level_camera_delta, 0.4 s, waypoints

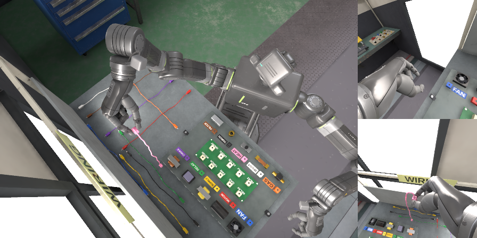R -130 550 169, 38 79 -49, -79 0 -61, 1, tips 16 35 124, 16 57 126, 7 45 62, -10 43 56, -22 42 51. L 453 961 -115, -33 94 -8, -22 0 98, 15, tips 15 -26 125, 15 -68 126, 6 -43 74, -10 -40 66, -21 -39 59. Base. Camera 1169, -1 94 33, 100 1 0

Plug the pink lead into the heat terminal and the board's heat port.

R498499500500500500499t501509497i501490496m500500500r500500500l500500500 L499500500500500500499t500500500i499499500m500500500r500500500l500500500 B500500500
